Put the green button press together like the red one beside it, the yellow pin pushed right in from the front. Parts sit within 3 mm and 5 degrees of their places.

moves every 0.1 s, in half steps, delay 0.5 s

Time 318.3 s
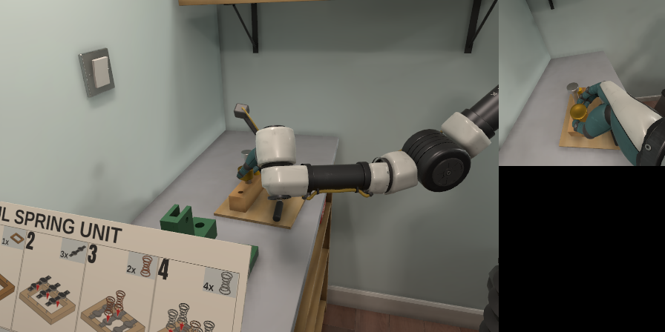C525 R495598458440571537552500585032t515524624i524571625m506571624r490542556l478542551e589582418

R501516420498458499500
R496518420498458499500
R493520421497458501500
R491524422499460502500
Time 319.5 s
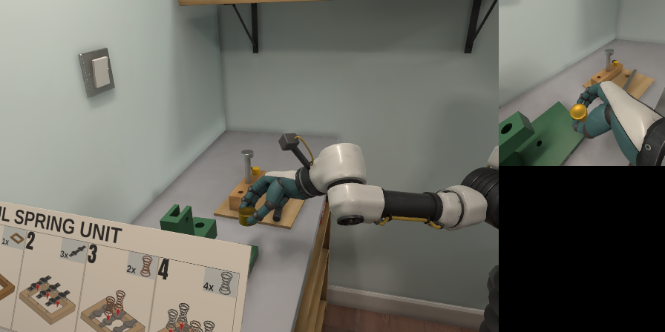C525 R493608413434572478470501595032t515525624i524571625m506571625r490543556l478542551e610594404

R458510476
R462508477
R473504483
R489500490
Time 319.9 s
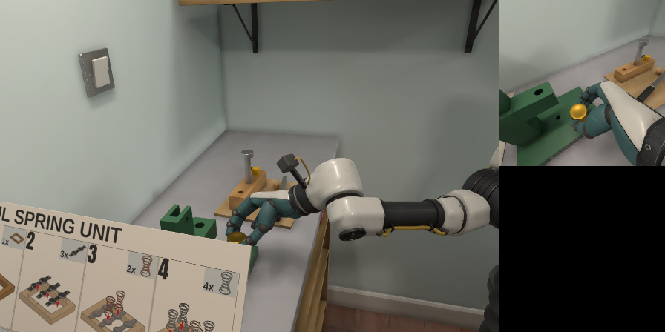C525 R487612404438571468454500589032t515525624i524571625m506571625r490543556l478542551e607592403

hold
R503494499
hold
hold
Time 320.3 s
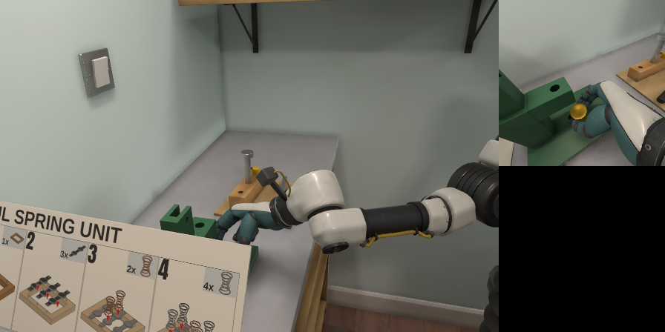C525 R478615399438571467453500588032t515525624i524571625m506571625r490543556l478542551e599588401

R499496497
R494496495
R492496494501500503500
R492498494
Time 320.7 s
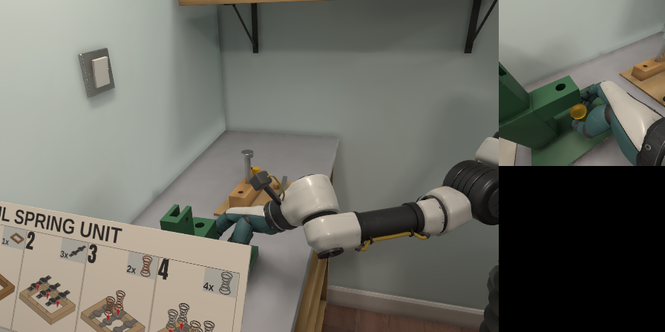C525 R478615398438571467453500588032t515525624i524571625m506571625r490543556l478542551e599587401

R494498495
R495498493
R495498493
R495500493
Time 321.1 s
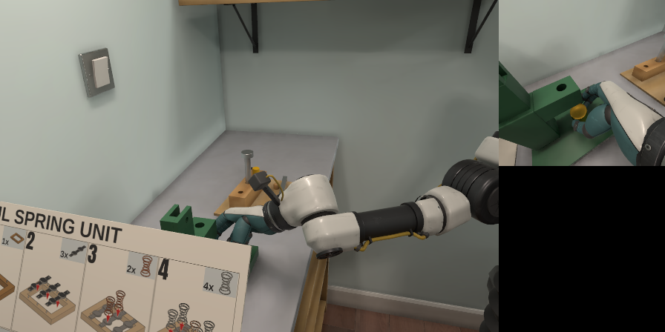C525 R476615398438571467453500588032t515525624i524571625m506571625r490543556l478542551e598586401

R495500496502500501500
R499504497
R503508499
R503506499
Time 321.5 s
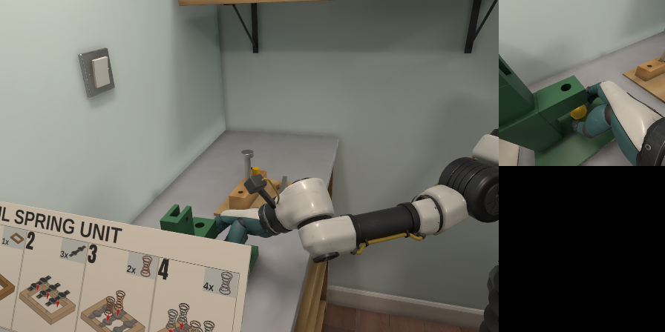C525 R475616397437571467453500588032t515525624i524571625m506571625r490543556l478542551e596585400

R504508500
R503506499
hold
hold
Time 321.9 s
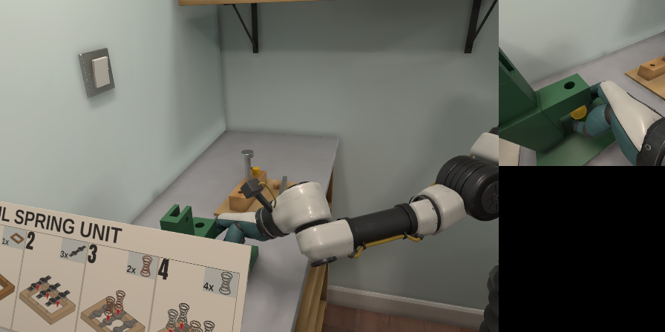C525 R473618396437571468453499588032t515525624i524571625m506571625r490543556l478542551e595585400

R503496499
hold
hold
hold
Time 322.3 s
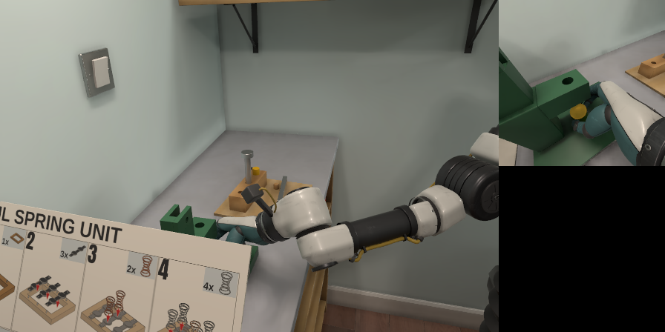C525 R474620396437571468453499588032t516525624i524571625m506571625r490543556l478542551e595585401

hold
R503498499
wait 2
Rt501510498i499494499m500495499
Rt499500500i500499500m500499500
Rt500498500i500502500m500502500
Rt500496500i500504500m500505500
Rt500492500i500508500m500508500r500499502l500499501
Ri500505500m500509500r500498506l501497503
Rm500507500r500499504l500499504
Rt500499500m500505500r500497504l500499503
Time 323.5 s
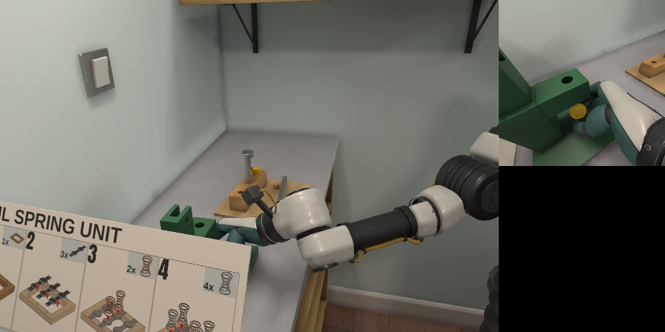C525 R474620396437571468453499588035t516522624i524572625m506571625r490543556l478542551e595585401

R506490501r500499505l500499505
R517480506
R533466514m500498501r500501503l501500504
R550458522m500496500r500500502
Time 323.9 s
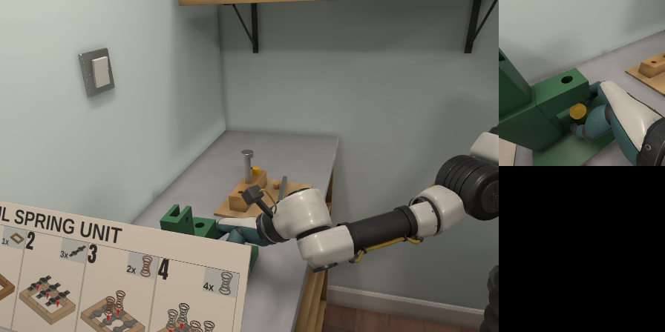C525 R474620396437571468453499588050t516515624i524579625m506581625r490541560l478540554e595585401

R561450538504498497500t500505500i500495500m500490500
R564444557508494493500m500495500
R556440578512490488500i500495500m500495500
R543442591515488487500i500499500m500499500
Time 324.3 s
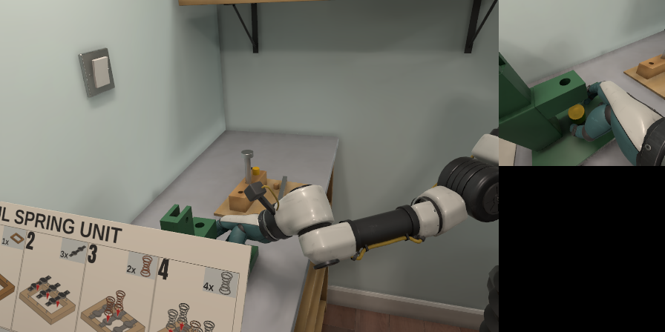C525 R476617398437571468453499588050t515515624i524579625m506582625r490540565l478539559e598587401

R528444600515486487500t500508499i500496500m500495499r500501499l500500499
R517446603515484487500t500503500i500498500m500498500r500501500l500499500
R511446607515482487500t500510498i499494499m500495499r500501498l500500498
R509448606514482489500t499498500i500501500m500501500r500500501l500500501
